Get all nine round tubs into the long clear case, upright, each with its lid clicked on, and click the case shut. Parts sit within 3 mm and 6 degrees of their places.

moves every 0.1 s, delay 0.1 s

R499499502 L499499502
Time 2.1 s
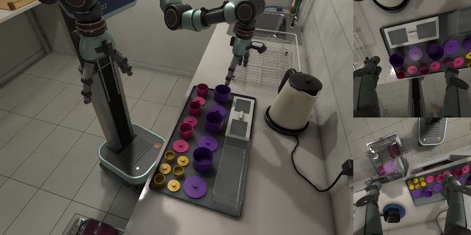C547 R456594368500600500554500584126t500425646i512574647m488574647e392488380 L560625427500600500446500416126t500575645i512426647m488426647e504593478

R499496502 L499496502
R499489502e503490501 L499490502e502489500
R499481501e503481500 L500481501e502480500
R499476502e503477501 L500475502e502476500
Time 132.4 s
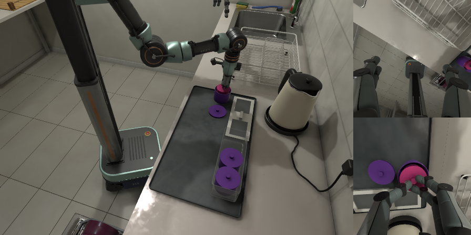C547 R558662449500600506530494595001t500491645i512514647m488504645e480605432 L560610545500600500521500402126t500575645i512426647m488426647e484578541

R498510501
R499506500
R498503500
hold
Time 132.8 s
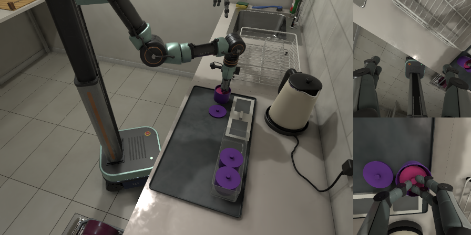C547 R558665449500600506530494595001t500491645i512514647m488504645e479605432 L560610545500600500521500402126t500575645i512426647m488426647e484578541

hold
R499499500t500504499i500492497
R499498500t500501499i500497499
Rt500499500i500501500m500501500
R499497500t500498500i500502500m500503500
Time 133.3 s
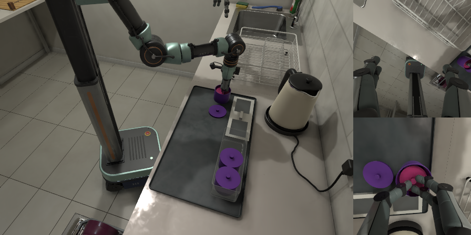C547 R558665449500600506530494595003t500490645i512515647m488504645e479605432 L560610545500600500521500402126t500575645i512426647m488426647e484578541

R499494501t500497500i500504500m500504500
R499491500499500500500t500496500i500504500m500505501
R497486498496500500500t500492500i500505499m500510501
R496483494494500500500i500501499m500509501
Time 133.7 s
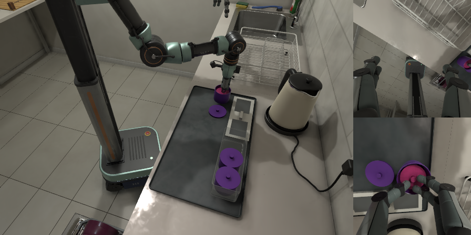C547 R558661448500600504530496595012t500486646i512519647m488510645e479605432 L560610545500600500521500402126t500575645i512426647m488426647e484578541

R493488484i500499499m500508501
R490494474
R488503467
R487511465
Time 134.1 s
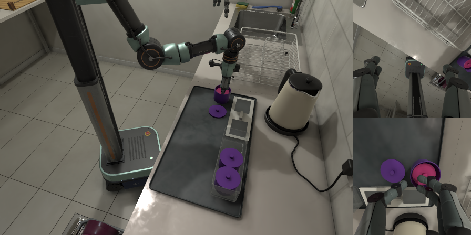C547 R555659438500600500530500595020t500481646i512519647m488517646e476606424 L560610545500600500521500402126t500575645i512426647m488426647e484578541

R489514472500501499500
R492512480
R494508488499500500500
R496505492
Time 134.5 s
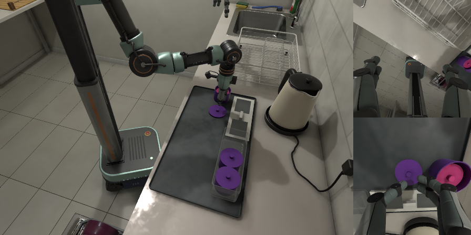C547 R551665428500600500530500595020t500481646i512519647m488517646e472606417 L560610544500600500521500402126t500575645i512426647m488426647e484577541

hold
hold
hold
R499502501
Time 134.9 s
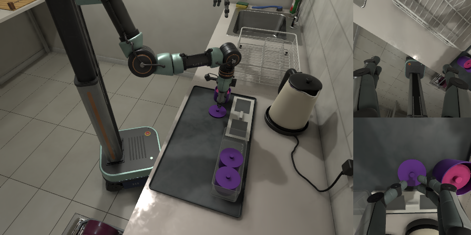C547 R551666427500600500530500595020t500481646i512519647m488517646e472606416 L560610545500600500522500402126t500575645i512426647m488426647e484577541

R499506501
R499512501
R499515501
R498515501
